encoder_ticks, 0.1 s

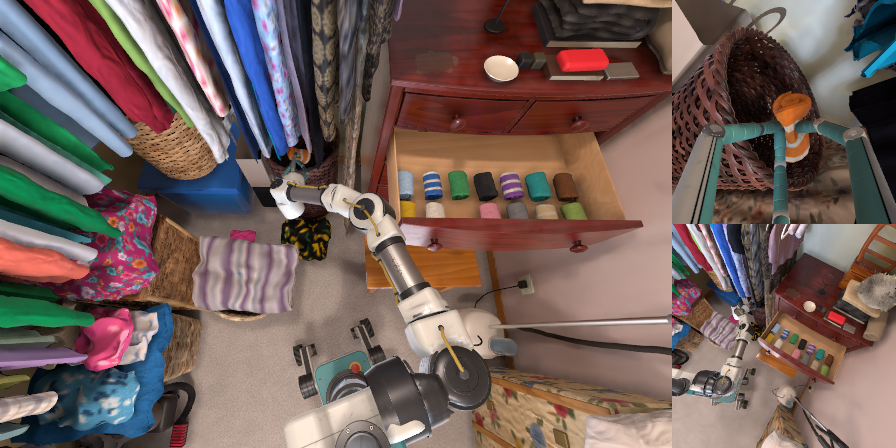R joints 94 5 -119 51 -157 57 -10, 934 -99 644, 87 -28 -41, -7 -88 46, 10, tips 0 -10 198, 11 14 200, -5 -3 196. Torso joints 179. Base. Camera 238 -22 1668, 34 -12 -93, -34 -94 0
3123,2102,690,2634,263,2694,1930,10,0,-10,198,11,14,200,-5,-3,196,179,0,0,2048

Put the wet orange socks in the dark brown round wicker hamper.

3074,2077,645,2507,161,2574,2002,0,0,2,193,-8,-4,191,7,-4,192,179,0,0,2048
